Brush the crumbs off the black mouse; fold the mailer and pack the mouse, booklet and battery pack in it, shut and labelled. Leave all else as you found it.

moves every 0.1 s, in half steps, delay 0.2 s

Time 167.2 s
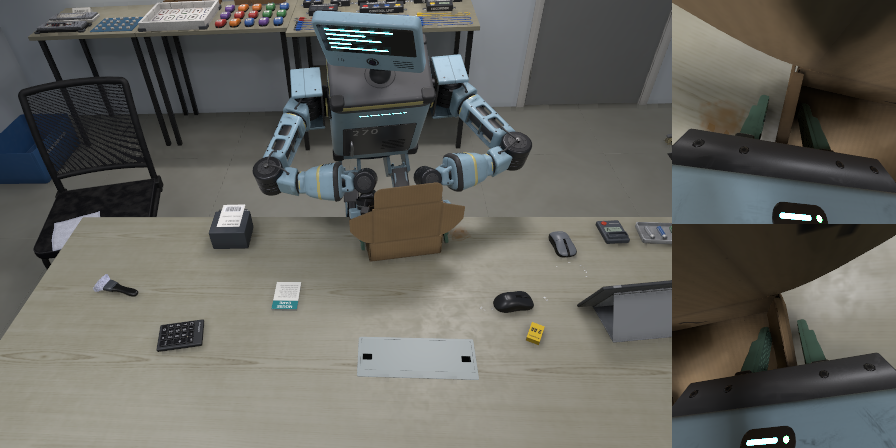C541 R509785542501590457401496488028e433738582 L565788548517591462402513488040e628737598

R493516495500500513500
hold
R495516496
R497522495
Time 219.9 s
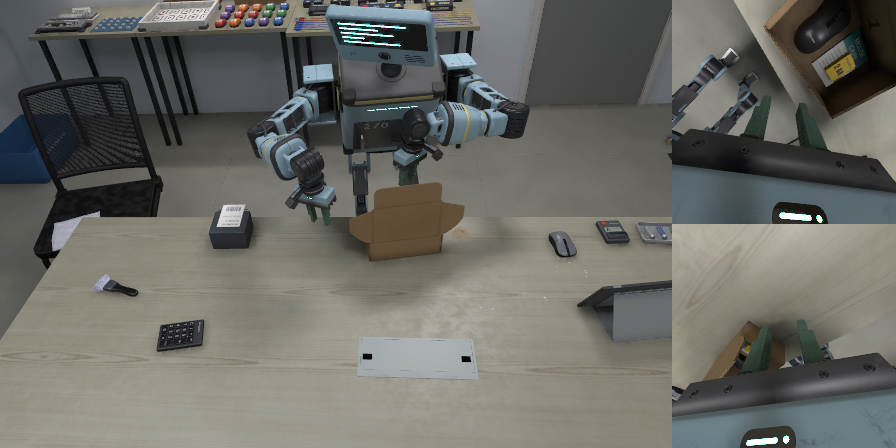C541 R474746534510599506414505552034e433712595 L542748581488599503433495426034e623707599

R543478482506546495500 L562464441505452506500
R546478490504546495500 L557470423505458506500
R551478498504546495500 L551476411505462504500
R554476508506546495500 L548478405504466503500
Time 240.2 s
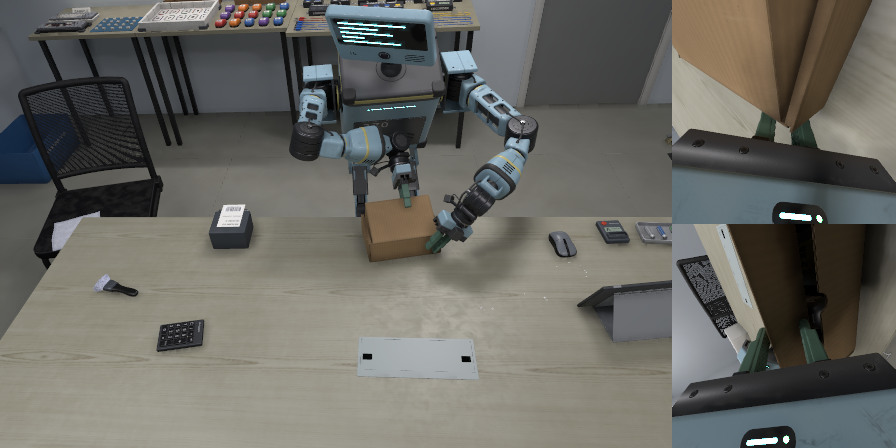C541 R540765564509558419493581558039e465710586 L556781536439579492578561509018e633725603

hold
R500504504515500503507e498490501
R497504513530500505500
R498498514536500504500
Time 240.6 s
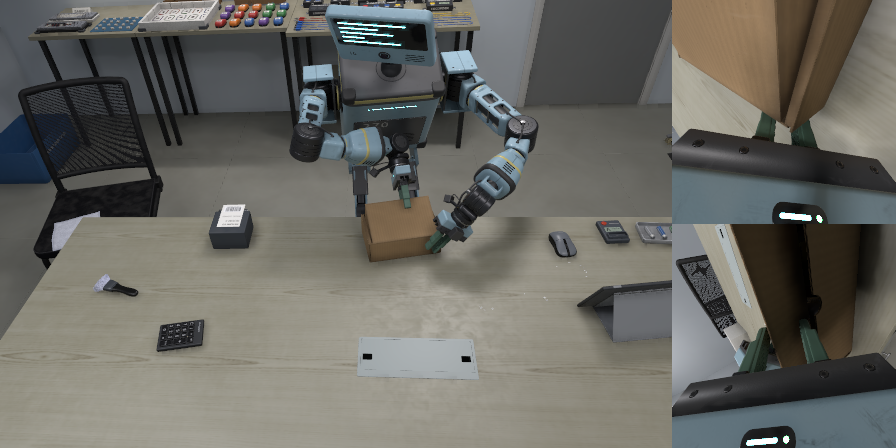C541 R540765565509559420493581559039e465711586 L556781536439579492578561509018e633725603

R498498517537500506497
R497500515537500506500
R498502517536500504500
R497504513536500504500
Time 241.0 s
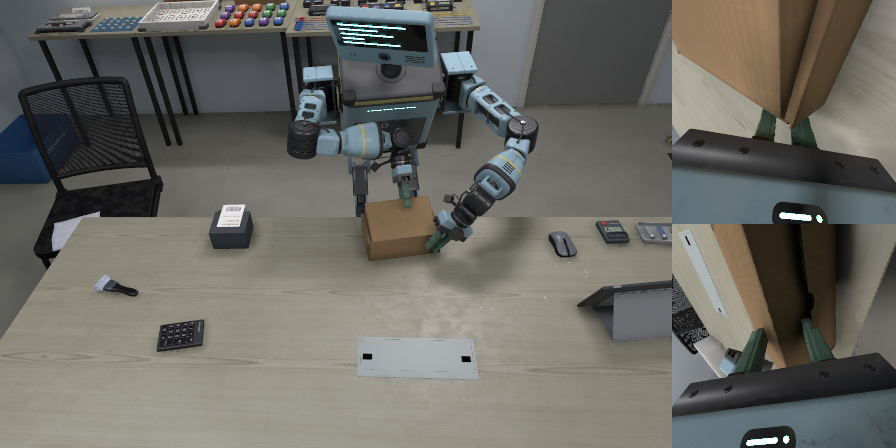C541 R539765568507578438491562578046e462708587 L556781536439579492578561509018e633725603

R499506512537500506500
R498510510535500507500
R499512507534500505500
R499512507536500504500
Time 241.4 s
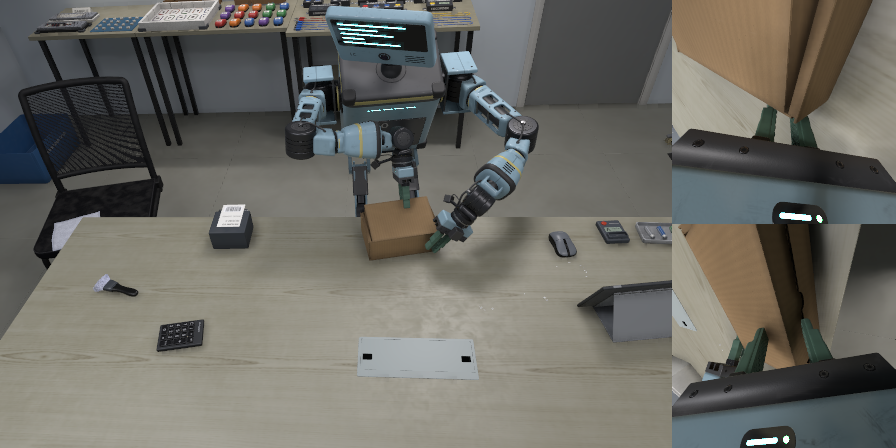C541 R539766571504592461490539591045e460709587 L556781536439579492578561509018e633725603

R499514507536500504500
R498516505537500506500
R499518503534500505500
R498522501522500504500e511514499
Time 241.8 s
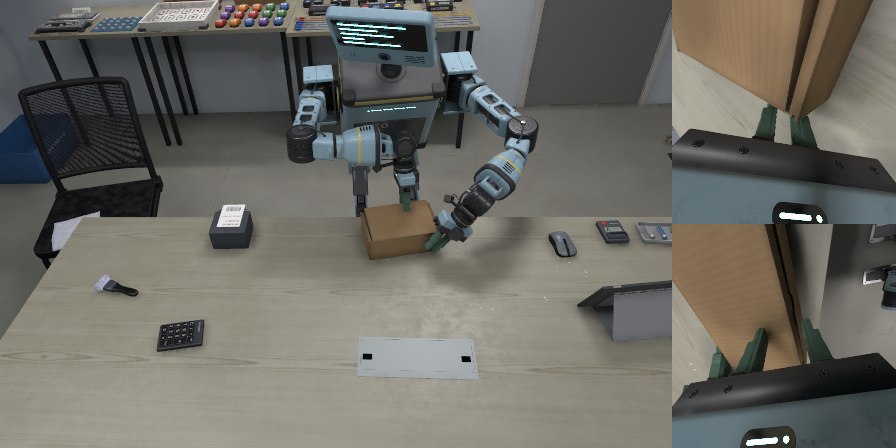C541 R539768572502599486489514598045e461712586 L556781536439579492578561509018e633725603

R500526500e504510500
R500520500e504506500
R500514500500500500503
R500514500503500501500
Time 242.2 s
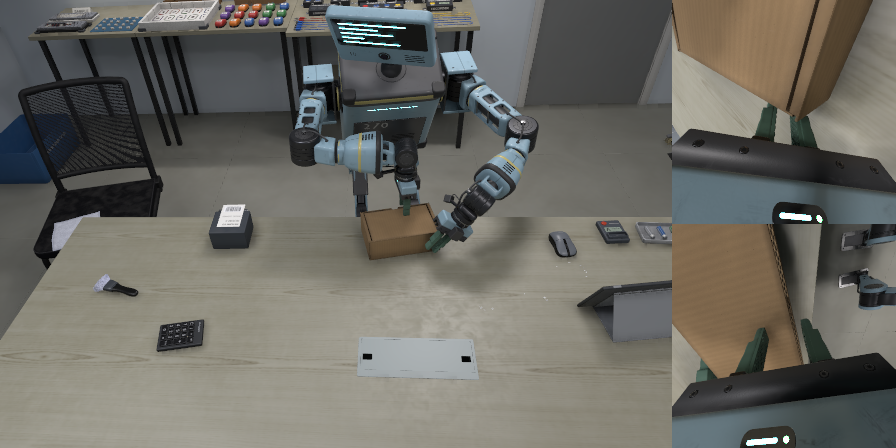C541 R539771573500600499489501599044e463714586 L556781536439579492578561509018e633725603

hold
R499514498
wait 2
R499498498 L529474492
R499480498 L556448487501500497500
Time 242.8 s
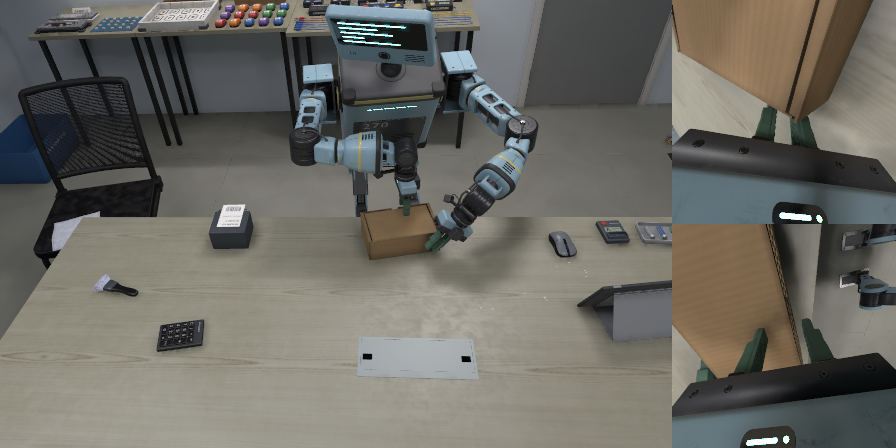C541 R539771573500600499489501599046e463714586 L556781536439579492578561509018e633725603

R499464498 L571432493502500486500
R500458500 L564432507505500475500
R498458501 L565432512505500470500
R500460500 L565434514504500469500
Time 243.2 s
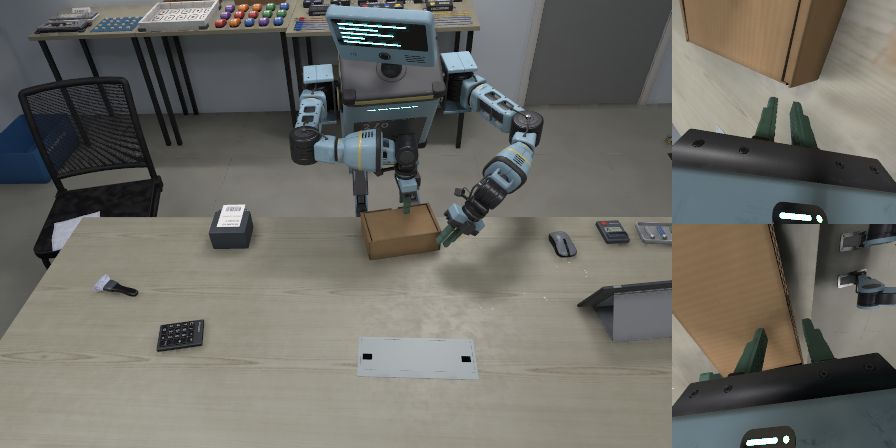C541 R539767572500600500489500599047e463713586 L565772535442581493581558510018e637719605

R502458499 L568434514504500469500
R500462500 L562438515505500470500
R500476500 L539460509504500482500
hold
